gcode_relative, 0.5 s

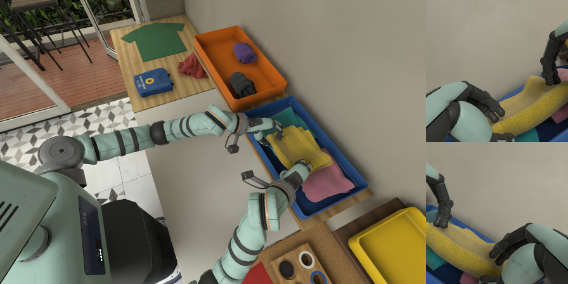R 668 -59 1174, 46 37 -81, 87 0 49, 25, tips 12 20 104, 18 58 105, 3 58 105. L 668 43 1173, 46 -37 -81, -87 -1 -49, 25, tips 12 -20 104, 18 -58 105, 3 -58 105. Base. Camera 368 -171 1696, 21 46 -86, 92 -39 1

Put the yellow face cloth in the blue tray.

T1 G91 G1 X-4.7 Y-0.4 Z8.2 A-0.2 B3.7 C0.1 S37.7
T1 M100 (thumb) -0.5 -1.7 0.0
T1 M100 (index) 0.0 2.5 0.0
T1 M100 (middle) -0.5 2.3 0.1
T2 G91 G1 X-4.8 Y0.1 Z7.8 A0.0 B3.8 C-0.1 S38.0
T2 M100 (thumb) 0.8 1.1 0.0
T2 M100 (index) 0.1 -3.4 -0.1
T2 M100 (middle) -0.1 -1.8 0.0
